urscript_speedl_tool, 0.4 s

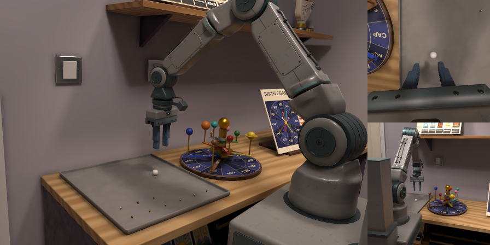R -58 306 1003, 1 100 0, -58 1 -81, 37. Base. Camera 423, 1 22 98, 100 -6 0

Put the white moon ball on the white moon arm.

speedl(in_tool([-0.012, 0.024, 0.110, 0.00, 0.00, 0.00]), a=5)
rq_move(170)
set_base([0.000, 0.000, 0.000])
